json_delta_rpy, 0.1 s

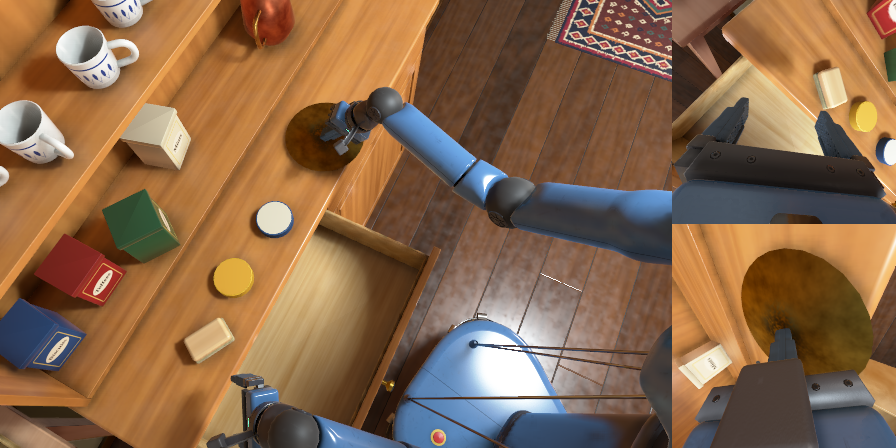R 764 -221 915, 58 20 -79, -74 -26 -62, 0. L 499 363 991, 54 19 -82, 64 -73 25, 94. Camera 323 235 1950, 25 -26 -93, -79 -61 -4

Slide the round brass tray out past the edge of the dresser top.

{"right": {"position": {"x": -10.5, "y": -2.1, "z": 0.0}}}
